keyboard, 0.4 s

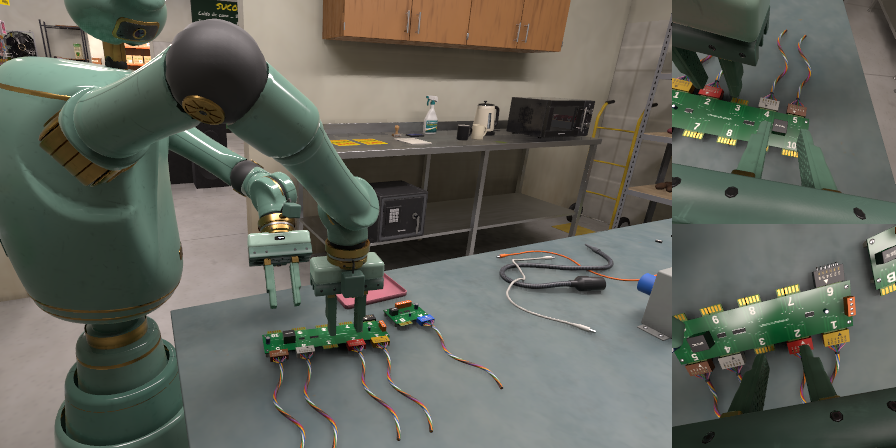R 28 396 594, 1 100 0, 97 -1 25, 34. L -77 372 631, 18 71 -68, -97 1 -25, 30. Camera 447, 1 34 94, 100 -3 0

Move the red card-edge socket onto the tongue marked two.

R> a73 r12 w5 e1 x5 L> a25 r50 w62
